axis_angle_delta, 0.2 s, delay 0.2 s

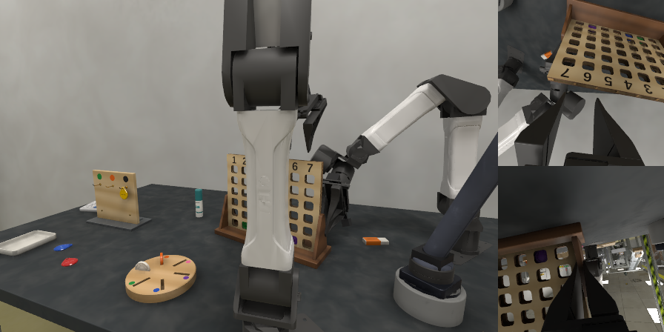R 217 26 59, -37 80 -48, -91 -42 0, 8. L 263 77 264, 20 -49 -85, 92 40 -1, 48. Camera -186 465 317, 86 -49 -17, -49 -87 0

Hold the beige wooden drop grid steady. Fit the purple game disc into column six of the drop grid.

right position: 0.0 0.0 0.0; rotation: -0.24 0.95 -0.19 0.2; gripper: 3.6
left position: -4.4 0.1 3.7; rotation: -0.83 -0.55 -0.05 6.2
